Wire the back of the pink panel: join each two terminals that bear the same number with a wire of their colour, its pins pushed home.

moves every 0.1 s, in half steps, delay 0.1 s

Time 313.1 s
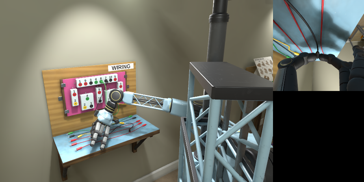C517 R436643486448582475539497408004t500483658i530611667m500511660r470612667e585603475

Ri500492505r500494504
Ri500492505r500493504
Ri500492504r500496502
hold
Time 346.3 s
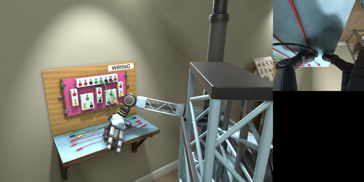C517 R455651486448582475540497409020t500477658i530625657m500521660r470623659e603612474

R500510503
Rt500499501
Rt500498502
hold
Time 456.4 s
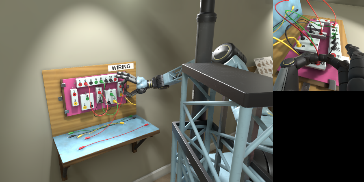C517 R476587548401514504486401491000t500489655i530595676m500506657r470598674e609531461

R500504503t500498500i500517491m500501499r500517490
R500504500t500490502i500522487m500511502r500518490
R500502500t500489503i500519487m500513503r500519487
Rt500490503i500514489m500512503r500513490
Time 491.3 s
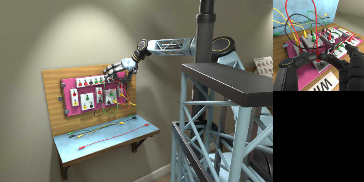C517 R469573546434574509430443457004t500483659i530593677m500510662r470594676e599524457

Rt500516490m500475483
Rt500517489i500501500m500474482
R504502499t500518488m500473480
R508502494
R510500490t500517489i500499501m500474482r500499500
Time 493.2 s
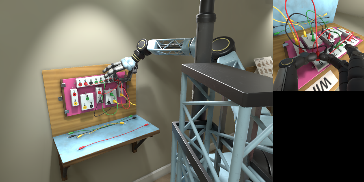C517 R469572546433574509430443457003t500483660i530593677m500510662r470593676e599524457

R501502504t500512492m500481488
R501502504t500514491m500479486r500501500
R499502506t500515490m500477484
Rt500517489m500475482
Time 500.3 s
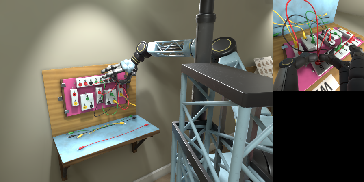C517 R468575545432573511431442457002t500486657i530609669m500511659r470609669e601524457

R517490502505506512500t500494501i500513490m500507501r500514489
R516484507503506510500t500497501m500504501
R513482513502504506500m500501500
R504482517
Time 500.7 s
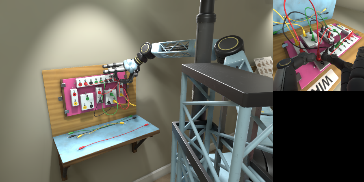C517 R471572546428568516433438459014t500480658i530624658m500518660r470624658e607523456

R498490523t500501500m500499500
R492498522
R488502520
R490506510
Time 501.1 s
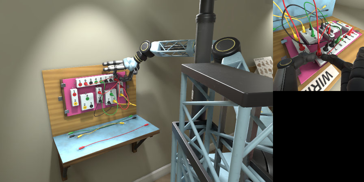C517 R470570550428568516433438459013t500481658i530625657m500517660r470625657e605524457

R490514500
R491516495
R491518495
R492518494
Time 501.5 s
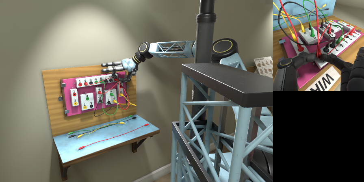C517 R467572550428567516433438459012t500481658i530625657m500516659r470625657e603526458

R495516491
R501512486m500501502
R510506481m500501502
R517504476
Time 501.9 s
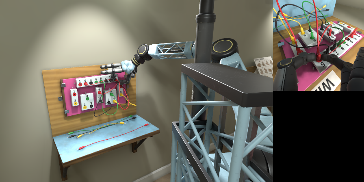C517 R466575548428567516433438459013t500481658i530625657m500517661r470625657e603526458

R517502473
R518502472
R520502471m500500499
R519502469
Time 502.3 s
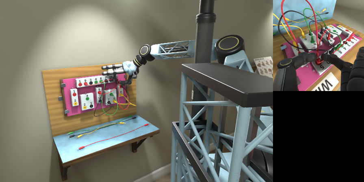C517 R469575543428567516433438459013t500481658i530625657m500517661r470625657e608522455

R517504470m500500499
R514508470
R514510470
R512512467
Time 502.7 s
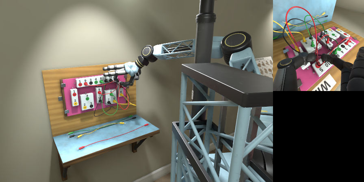C517 R472576537428567516433438459013t500481658i530625657m500517660r470625657e613519452

R513512469
R511510473
R509508480
R505504488
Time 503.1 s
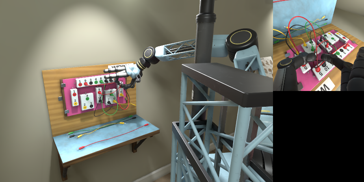C517 R474578531428567516433438459013t500481658i530625657m500517660r470625657e617516449

hold
hold
hold
hold
Re471484493
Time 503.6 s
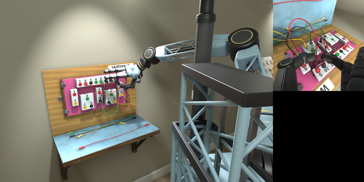C517 R474578530428567516433438459013t500481658i530625657m500517660r470625657e617516448

Re464472485
Re460470483
Re460472483
Rt500499500e460474483
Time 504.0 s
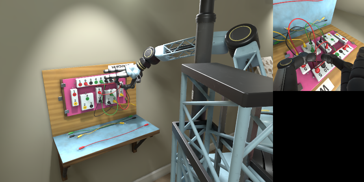C517 R474578530428567516433438459013t500481658i530625657m500517660r470625657e614512446

R506498498t500496500m500504500
R511494494
R522486489
R528480480502498499500
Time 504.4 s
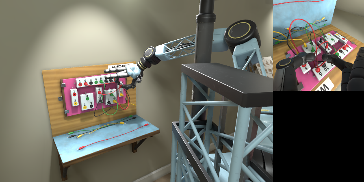C517 R476577530428567516433438459019t500478658i530625657m500520660r470625657e612508443

R534486469505496496500e498464463
R538500458508496494500e493452451
R534518444512494490500e483444442
R530540436515492487500e472442438
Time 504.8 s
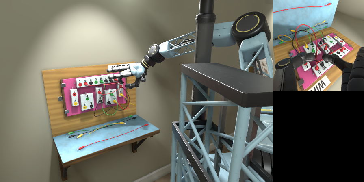C517 R482575523430569517432442455020t500477658i530625657m500521660r470625657e615502436

R519564435519490485500e462452448
R511580434520490483500e461466465
R504594439519490485500e456478482
R497600446519490485500
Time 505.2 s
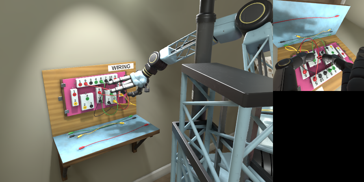C517 R485589510436573523430456443021t500477658i530625657m500521660r470625657e613493425

R490604456517490486500
R484606464514492486500
R480606475513494487500
R475604482512494490500
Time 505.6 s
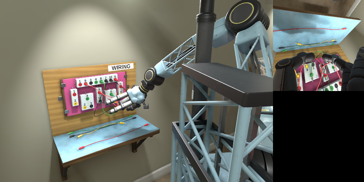C517 R483610502441576527431470435021t500477658i530625657m500521660r470625657e604492426

R472598492511494491500e404520528
R471590503511496491500e401524527
R465582514509496492500e393526524
R455578530509496492500e384536529
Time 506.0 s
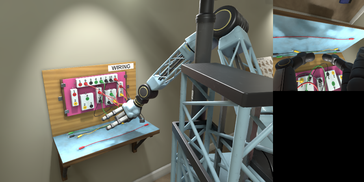C517 R477628501444577530432479430021t500477658i530625657m500521660r470625657e590496432

R446576547508498494500
R445550566506498495500
R447530577506498495500
R446514586
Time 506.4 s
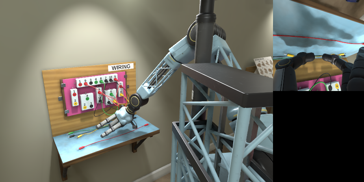C517 R466641511447578533433485427021t500477658i530625657m500521660r470625657e574505440

R448502582504500499500
R459494576
R469492559
R481492539
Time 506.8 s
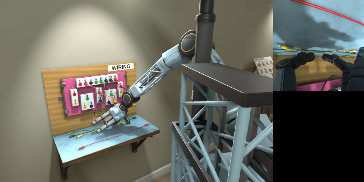C517 R456642527448578534433487426021t500477658i530625657m500521660r470625657e567515448

R489496522
R495498509
hold
R503500500
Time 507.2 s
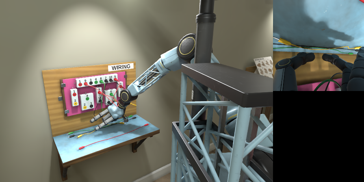C517 R453641531448578534433487427021t500477658i530625657m500521660r470625657e567519451

hold
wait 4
Re495510507
Re502514512
Re504516515
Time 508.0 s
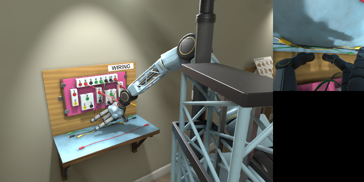C517 R453641531448578534433488427021t500477658i530625657m500521660r470625657e567519451

Re506518513
Re507520515
Re508520516
Re510522518
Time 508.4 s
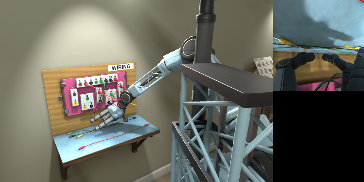C517 R453641531448578534433488427021t500477658i530625657m500521660r470625657e571522454

Re511524520
Re514528520
Re516530523
Re518536524
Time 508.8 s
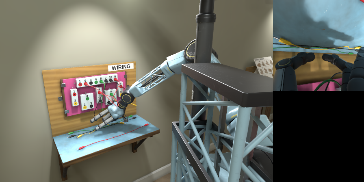C517 R453641531448578534433487427021t500477658i530625657m500521660r470625657e576526457

Re520536525
Re523544528
Re523546528
R501502504e517548527
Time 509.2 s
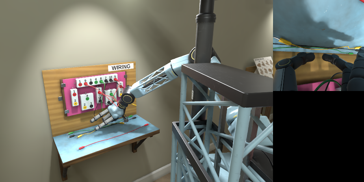C517 R454641531448578534433488427021t500477658i530625657m500521660r470625657e583532462

R499504514500504500500e498538520
R496510527500508500500e476526512
R493518542500510500500
R492520556501512502500
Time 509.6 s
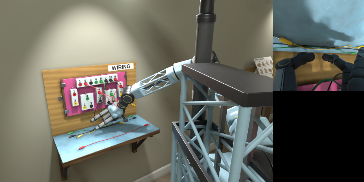C517 R453642534449578535431488428021t500477658i530625657m500521660r470625657e586539466

R493524558500514500500
R492522550500514500500
R495526532500510500500
R500530516
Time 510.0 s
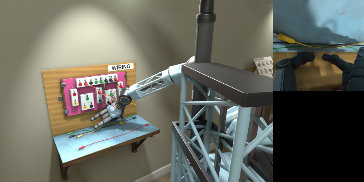C517 R451646545452578540425488435021t500477658i530625657m500521660r470625657e580544468

R506526501500502500500
R510518490498506501500
R518510472498514501500e475468482
R528506459498522501500e466446468
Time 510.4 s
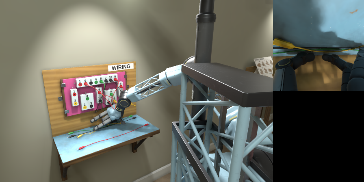C517 R451651546454578542423488438021t500477658i530625657m500521660r470625657e576544467

R533506449498526501500e470446467
R535504448498530501500e485466479
R533502449497532500500e491478486
R530498452499530498500t500499501e484478484
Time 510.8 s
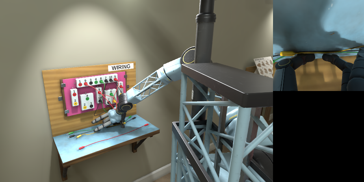C517 R457651538462578550413488452020t500478657i530625657m500521660r470625657e573533461

R519484466500520500500t500498501
R509464485500512500500t500499500
R505440496
R502426496
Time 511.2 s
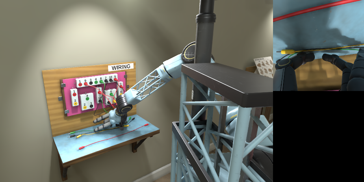C517 R462647531470578555407488466021t500477658i530625657m500521660r470625657e573527458

R503430495
R505446496
R506472498
hold
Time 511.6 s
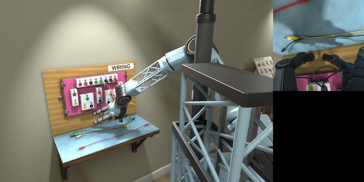C517 R462634530470578555407488467021t500476658i530625657m500521660r470625657e576520453

R502500499
hold
hold
hold
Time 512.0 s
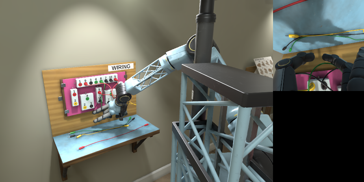C517 R462632530470578555407488467021t500476658i530625657m500521660r470625657e576519453

R504504492500498500500
R504508483500494500500
R506516472500490500500
R505522465500486500500
R498528466500484500500e500514510
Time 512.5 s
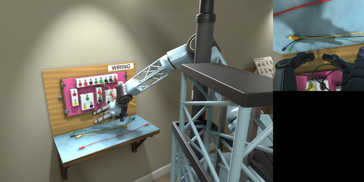C517 R462634527468578554408488463021t500476658i530625657m500521660r470625657e577518452

R490530472500482500500
R484530484500482500500r500499501
R481528492500482497500
R479524499502486493500
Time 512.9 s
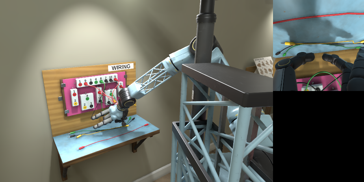C517 R461638523460577549413485454021t500476658i530625657m500521660r470627655e580520454

R478522502r500496504
R482518497505492488500r500495504
hold
Rr500495504
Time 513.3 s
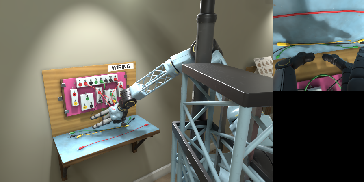C517 R458639524455577546415480450021t500476658i530625657m500521660r470627655e582523456

Rr500495504
hold
R495516494r500495505
R500514497r500495505
